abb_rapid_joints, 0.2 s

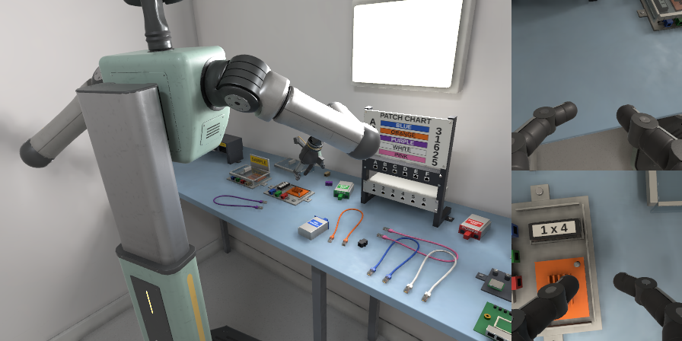R joints 40 46 -49 98 -72 -18 138, 526 -172 69, 16 41 -90, 96 -29 3, 30, tips 0 -25 145, 23 98 133, 0 22 147, -23 103 129. L joints -47 37 57 125 -72 1 137, 344 441 168, 61 -35 -71, -50 -86 0, 34, tips 0 27 145, 23 -96 135, 0 -25 147, -23 -100 131. Torso joints 842. Base. Camera -632 -690 660, 77 49 -40, 50 -86 -9
T_ROB_R: MoveAbsJ [40.1,45.8,-48.7,97.8,-71.9,-17.5,137.7], vmax, fine, tool0;
T_ROB_R: g_MoveTo 29.6;
T_ROB_R: Set_thumb [0.0,-24.9,145.3];
T_ROB_R: Set_index [23.0,98.3,132.9];
T_ROB_R: Set_middle [0.0,22.3,146.8];
T_ROB_R: Set_ring [-23.0,102.7,129.0];
T_ROB_L: MoveAbsJ [-47.2,37.1,57.4,125.3,-71.6,0.5,137.1], vmax, fine, tool0;
T_ROB_L: g_MoveTo 33.8;
T_ROB_L: Set_thumb [0.0,26.7,145.1];
T_ROB_L: Set_index [23.0,-96.2,134.6];
T_ROB_L: Set_middle [0.0,-24.8,146.8];
T_ROB_L: Set_ring [-23.0,-100.4,131.2];
Set_torso [842.2];
Set_base [0.0,0.0,0.0];

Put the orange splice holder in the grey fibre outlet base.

T_ROB_R: MoveAbsJ [51.2,41.5,-56.2,86.0,-73.1,-16.3,137.1], vmax, fine, tool0;
T_ROB_R: g_MoveTo 33.6;
T_ROB_R: Set_thumb [0.0,-26.5,145.4];
T_ROB_R: Set_index [23.0,102.0,129.8];
T_ROB_R: Set_middle [0.0,25.3,146.8];
T_ROB_R: Set_ring [-23.0,103.3,129.2];
T_ROB_L: g_MoveTo 34.2;
T_ROB_L: Set_thumb [0.0,26.9,145.0];
T_ROB_L: Set_index [23.0,-100.1,130.9];
T_ROB_L: Set_middle [0.0,-24.9,146.7];
T_ROB_L: Set_ring [-23.0,-102.9,128.6];
Set_base [0.0,-0.1,0.0];
